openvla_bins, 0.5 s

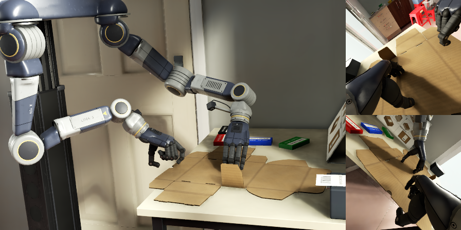R -14 163 1498, 21 96 19, 97 -17 -18, 35, tips 15 12 111, 16 82 112, 6 44 74, -10 40 66, -22 39 59. L 182 160 1474, -2 97 23, 29 -22 93, 75, tips 15 0 124, 21 -91 126, 4 -89 123, -12 -93 122, -27 -92 108. Base. Camera 498, -7 -97 -21

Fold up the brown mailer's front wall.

130 131 128 128 129 123 95 128 128 128 128 128 128 128 128 128 128 128 128 128 128 128 128 128 128 128 128 128 194 128 128 128 128 128 128 128 128 128 128 128 128 128 128 128 128 128 128
